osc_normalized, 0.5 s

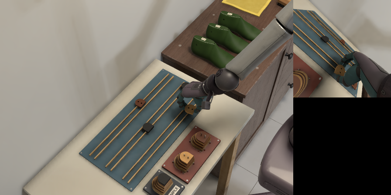R 490 -28 47, 2 0 -100, 99 16 2, 32, tips 16 24 124, 24 71 125, 6 71 125, -10 40 61, -21 39 56. Base. Camera 29 710 1211, 42 -46 -78, -79 -61 -6

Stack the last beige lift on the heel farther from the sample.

[-0.330, 0.364, 0.193, 0.005, -0.003, -0.198, 0.64, 0.000, 0.000, 0.000, 0.000, 0.000, 0.000, 0.000, 0.000, 0.000, 0.001, 0.002, -0.019, -0.005, 0.004, -0.016, 0.000, 0.000, 0.000]
